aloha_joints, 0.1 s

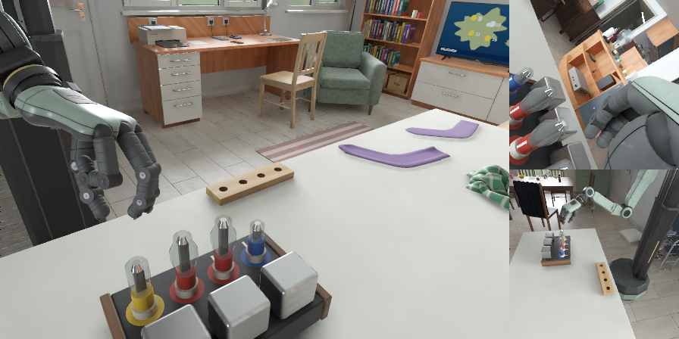R joints -11 14 107 21 -68 -42, 677 196 223, 42 2 -91, 59 75 29, 43, tips 20 25 148, 30 87 150, 8 87 150, -13 49 79. Torso joints 724. Camera 1057 199 479, -77 39 -50, 43 90 4
[-0.193, 0.252, 1.871, 0.359, -1.191, -0.740, 0.37, 0.020, 0.025, 0.148, 0.030, 0.087, 0.150, 0.008, 0.087, 0.150, -0.013, 0.049, 0.079, 0.724]

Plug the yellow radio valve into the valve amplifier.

[-0.174, 0.223, 2.028, 0.406, -1.343, -0.753, 0.38, 0.020, 0.025, 0.148, 0.030, 0.088, 0.150, 0.008, 0.087, 0.150, -0.013, 0.049, 0.080, 0.724]
